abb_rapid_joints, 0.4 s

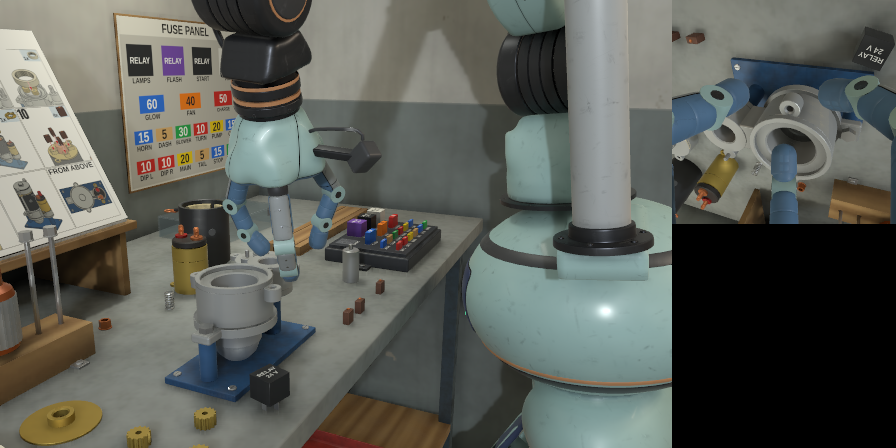R joints -64 24 116 -21 54 21, 190 322 150, 5 -30 -95, 52 82 -23, 48, tips 0 -32 147, 28 16 147, -28 16 146. Torso joints 282. Base. Camera -97 827 329, 41 -88 -26, -91 -42 0
MoveAbsJ [-64.4,24.2,115.5,-21.1,54.0,21.1], vmax, fine, tool0;
g_MoveTo 48.4;
Set_thumb [0.0,-32.4,146.9];
Set_index [27.8,16.1,146.5];
Set_middle [-27.8,16.0,146.4];
Set_torso [281.8];
Set_base [0.0,0.0,0.0];

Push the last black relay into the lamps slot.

MoveAbsJ [-68.2,36.0,105.8,-20.8,54.8,22.5], vmax, fine, tool0;
g_MoveTo 48.3;
Set_thumb [0.0,-32.5,146.9];
Set_index [27.4,16.5,146.5];
Set_middle [-27.8,16.1,146.4];
Set_base [-0.2,0.0,0.0];
